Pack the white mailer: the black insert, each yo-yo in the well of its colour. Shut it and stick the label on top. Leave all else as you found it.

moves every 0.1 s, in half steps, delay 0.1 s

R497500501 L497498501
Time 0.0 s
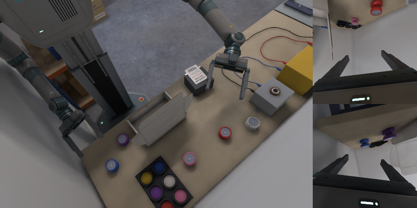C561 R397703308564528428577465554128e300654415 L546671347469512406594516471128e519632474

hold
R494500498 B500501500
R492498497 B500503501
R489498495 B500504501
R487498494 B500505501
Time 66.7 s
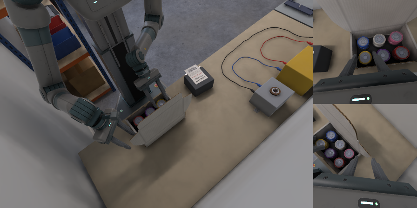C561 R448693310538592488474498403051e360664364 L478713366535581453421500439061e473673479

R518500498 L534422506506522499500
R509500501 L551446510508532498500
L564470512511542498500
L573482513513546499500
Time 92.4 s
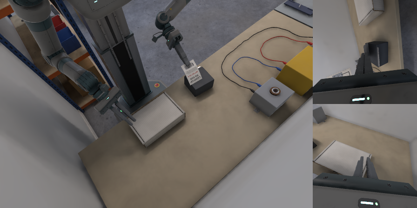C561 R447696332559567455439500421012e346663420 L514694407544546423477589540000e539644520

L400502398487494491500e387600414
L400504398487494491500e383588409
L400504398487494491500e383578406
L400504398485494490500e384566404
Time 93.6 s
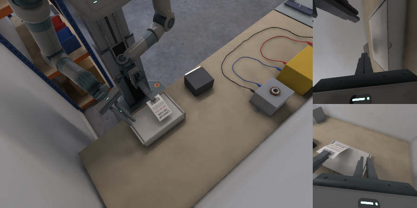C561 R447696332559567455439500421012e346663420 L469696358558520421489598516000e486674475

L481506482
L492504494
hold
hold
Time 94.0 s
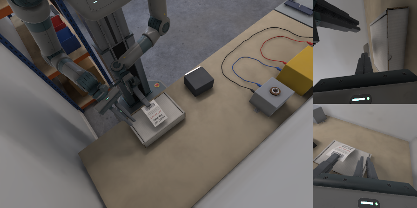C561 R447696332559567455439500421012e346663420 L464698353559517421490599514000e481674469

hold
L501500503
hold
L502500504
L504500505e507500497
Le507500497
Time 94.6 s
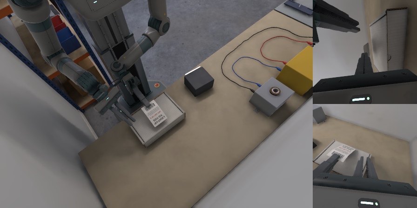C561 R447696332559567455439500421012e346663420 L464698353559517421490598514000e481674469

hold
hold
hold
L501506503
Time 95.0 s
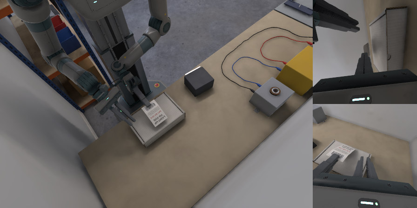C561 R447696332559567455439500421012e346662420 L465698354559517421490598514000e482674469

R503498502 L501516503
R515500503500496500500 L499530504
R533506505500492500500 L498542506
R564514509500484500500 L498544511
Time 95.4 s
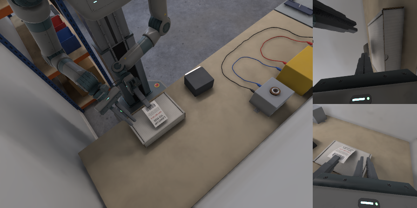C561 R448696332559567455440500420012e346663419 L464701354559517421490598514000e481674469

R592522514500478500500 L495542511
R613528519500474500500 L494536513
R618532522500474500500 L495532511
R605538523500478500500 L496524509
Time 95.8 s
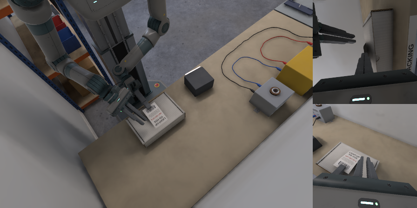C561 R462700334564567462449500414012e352666413 L464708355559517421490599514000e480674469

R582542525500484500500 L497516508
R557544522
R537544520
R519542515
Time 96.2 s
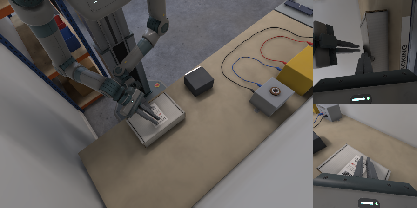C561 R475707337567567468456500410012e360670408 L463710356559517421490598514000e479674469

R509536511 L499500502
R504526505
R501518503 L499498502500500500510
L499498502500500500509
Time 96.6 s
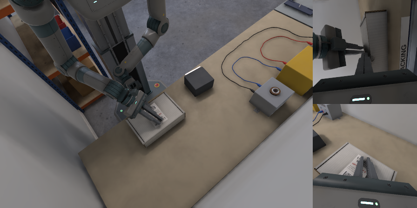C561 R477711339568566468457500410012e362670409 L463711356559517421490598514000e479674469

L498500503
L496498507
L492496512
L483496525
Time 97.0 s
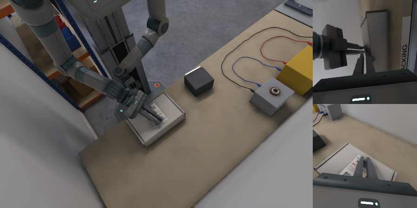C561 R477711339568565468457500410012e361670409 L463710356559517421490599514008e479674468

L480494537
R498510503 L486490549
R498504503 L500482560e519500547
R496494507 L524472575e544498564
